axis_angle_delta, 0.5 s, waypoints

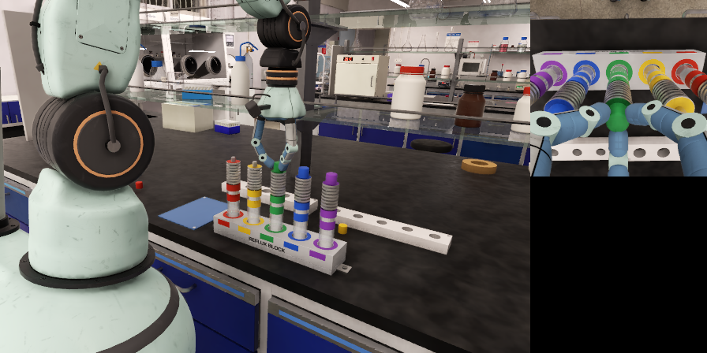R 309 -74 1009, 0 0 -100, 52 85 0, 15, tips 0 -17 146, 13 8 145, -13 7 145. Base. Camera -284 -437 1205, 79 53 -31, 56 -83 2

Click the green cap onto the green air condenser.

position: 0.0 0.0 0.0; gripper: 2.5; thumb: 0.0 -0.5 0.0; index: 0.5 0.3 0.0; middle: -0.5 0.4 0.0
